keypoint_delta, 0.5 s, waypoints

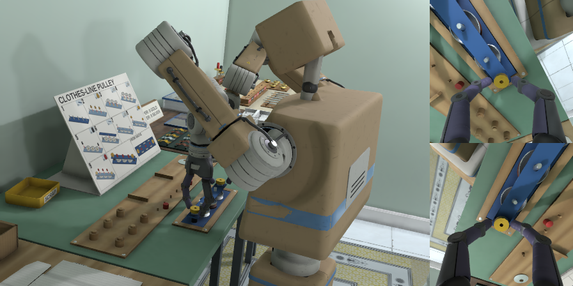R 72 589 1403, 0 100 0, -99 0 -16, 33, tips 0 -25 146, 0 25 147. L 4 589 1202, 0 100 0, 63 0 -78, 35, tips 0 26 146, 0 -25 146. Base. Camera 635, 3 32 95, 100 -9 0

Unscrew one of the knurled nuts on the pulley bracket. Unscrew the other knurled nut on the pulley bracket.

R500500501485501498514501501t500509500i500492500 L499500500494500510507501490t500497499i500508500 B500500500
